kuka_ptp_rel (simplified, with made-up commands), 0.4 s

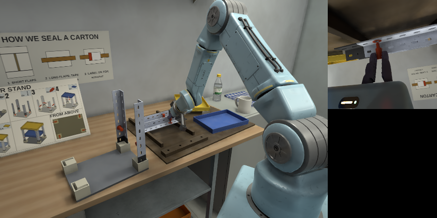R joints 38 45 8 117 -1 -31 6, 569 -285 69, 67 -25 -70, 38 92 3, 12. Torso joints 578. Base. Camera 90 480 480, 52 -77 -38, -83 -56 -1

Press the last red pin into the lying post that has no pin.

PTP_REL {A1 -0.25, A2 1.63, A3 -0.29, A4 -0.37, A5 0.52, A6 -1.43, A7 0.10}
GRIP(0.0)
